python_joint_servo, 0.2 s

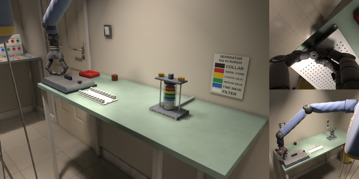R joints 87 -1 -127 61 -54 14 -122, 875 83 894, 0 1 -100, 17 -98 -1, 14, tips 0 -22 158, 15 15 160, -15 13 160. Torso joints 932. Base. Camera -481 -652 1267, 94 12 -32, 13 -99 0
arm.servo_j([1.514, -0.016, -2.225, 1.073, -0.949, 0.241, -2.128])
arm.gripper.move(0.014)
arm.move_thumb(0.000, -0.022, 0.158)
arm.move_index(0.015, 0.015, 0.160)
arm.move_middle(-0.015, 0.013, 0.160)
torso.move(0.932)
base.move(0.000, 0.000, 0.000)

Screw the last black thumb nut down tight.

arm.servo_j([1.465, 0.012, -2.108, 1.043, -1.038, 0.172, -1.746])
arm.gripper.move(0.000)
arm.move_thumb(0.000, -0.009, 0.152)
arm.move_index(0.015, 0.004, 0.155)
arm.move_middle(-0.015, 0.002, 0.155)
base.move(0.000, 0.000, -0.001)
